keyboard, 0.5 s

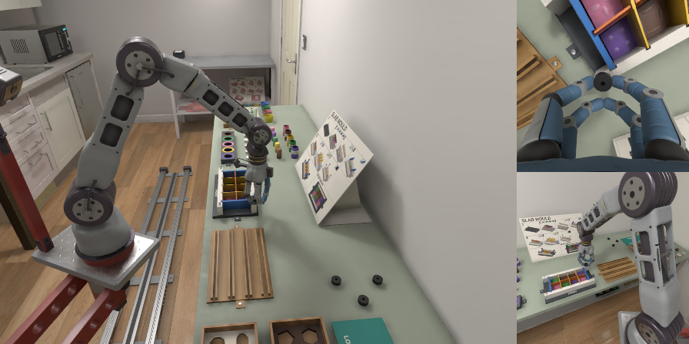R -8 639 912, 0 100 0, 42 0 91, 20, tips 18 -18 146, 18 19 146, -18 7 143, -18 -5 143. Base. Camera 708, -1 50 86, 100 1 0

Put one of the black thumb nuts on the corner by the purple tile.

> a1 f3 s2 e6 x1 thumb 0 -14 5 index 0 20 8 middle 0 8 3 ring 0 -8 4
